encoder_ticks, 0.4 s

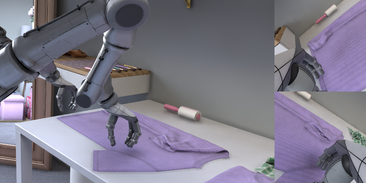R joints 125 64 -147 146 36 -55 134, 528 -215 58, -7 1 -100, 98 -21 -7, 36, tips 14 25 134, 24 77 135, 7 77 136, -11 78 131. L joints 75 81 -90 146 36 -72 98, 546 246 51, 0 1 -100, -100 -5 0, 36, tips 14 -24 134, 24 -77 135, 6 -77 135, -12 -77 131. Torso joints 526. Base. Camera -109 -1175 506, 57 79 -23, 82 -57 6
3474,2773,381,3714,2459,1417,3574,36,14,25,134,24,77,135,7,77,136,-11,78,131,2900,2972,1023,3713,2457,1224,3167,36,14,-24,134,24,-77,135,6,-77,135,-12,-77,131,526,0,0,2048

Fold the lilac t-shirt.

3376,2747,391,3705,2368,1377,3634,36,14,24,134,24,77,135,7,77,136,-11,78,131,2836,2940,997,3694,2367,1233,3191,36,15,-24,134,24,-77,135,6,-77,135,-12,-78,131,568,0,0,2048
